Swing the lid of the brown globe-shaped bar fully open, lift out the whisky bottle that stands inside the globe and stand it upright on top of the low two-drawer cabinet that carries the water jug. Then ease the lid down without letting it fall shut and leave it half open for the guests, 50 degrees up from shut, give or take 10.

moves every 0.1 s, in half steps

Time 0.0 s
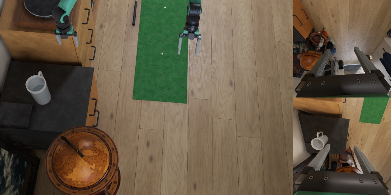C565 R414905511500600500600500491080e443801544 L573905497496588452600500491080e580829583

hold
B501499503
B502497511
B505494524
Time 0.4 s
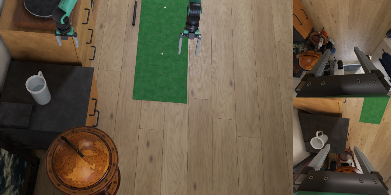C565 R415905509500600500600500493080e442801543 L574905498497588452600500493080e580829584

B507490537
B510487548
B513485558
B515483567
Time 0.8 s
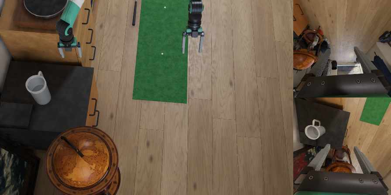C565 R421905490500600500600500507080e443801529 L580905501503588452600500507080e575829586

B516481575
B517479580
B518479583
B519478585
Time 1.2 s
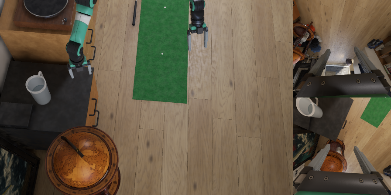C565 R436905461500600500596500529080e449801506 L589905507514588454596500529080e565829590

B519479585
B518479583
B517480578
B516481572
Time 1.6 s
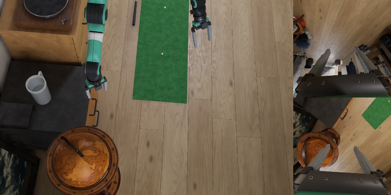C565 R458905437500600500587500550080e461801482 L596905515524588458587500550080e555829591

B514483564
B512486556
B509489545
B507492533
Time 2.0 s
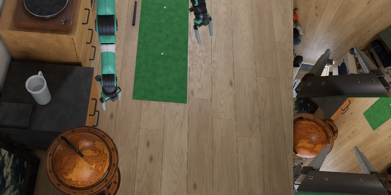C565 R475905423500600500578500562080e472801468 L600905522530588462579500562080e547829590

B504494521
hold
hold
hold
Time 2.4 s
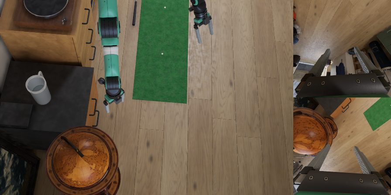C565 R478905421500600500577500564080e475801465 L601905523531588463577500564080e545829589

hold
R500500497500500500462
R497500490496504499500
R496502479491508498500
R489500459480514497500e491530525
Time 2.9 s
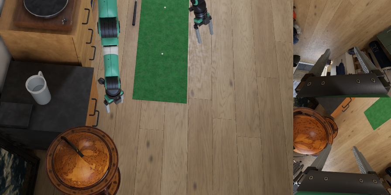C565 R477905420500600498578501563064e474802465 L601905523531588463577500564080e546829589

R484496442470520497500e486550547
R478488433464526495500e483564565
R476478433459528494500e484568573
R473466439458530493500e483566578
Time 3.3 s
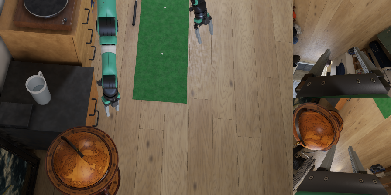C565 R474904411501598481585509552042e472810473 L601905523531588463577500564080e546829589

R473456449456528492500
R472444458456528492500
R470432467457528490500
R468420476457528490500
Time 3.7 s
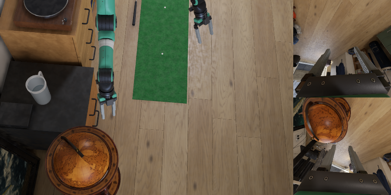C565 R470896404501591459592515535042e470819486 L601905523531588463577500564080e546829589

R466410482456526489500
R465400486456526489500
R465390490456526489500
R463380486456526492500
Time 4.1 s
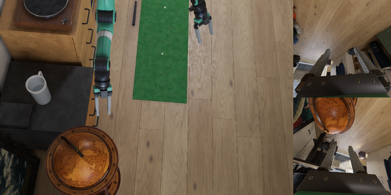C565 R465881401499579439597515518042e469825499 L601905523531588463577500564080e546829589

R459372481455526493500
R455366470455526496500
R450362459455528496500
R447360451457528497500
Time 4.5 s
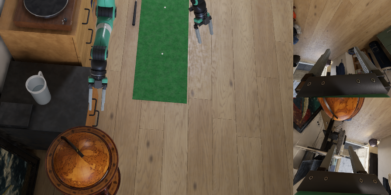C565 R458861398491563423599514500042e469827506 L601905523531588463577500564080e546829589

R446360449457530497500
R446360449460530497500
R445362450461532495500
R445364453461534495500
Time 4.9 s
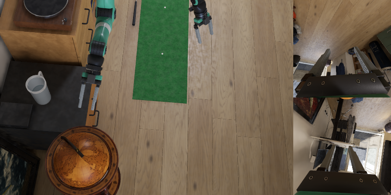C565 R450839390479545413598511482042e468826502 L601905523531588463577500564080e545829589

R447364454460534497500
R452364458461534498500
R458370463463532499500
R469404474473524499500
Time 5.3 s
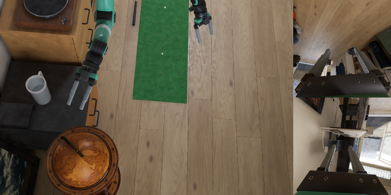C565 R441818383463527411593503463042e469823494 L601905523531588463577500564080e545829589

hold
R494480495493506500500
hold
hold
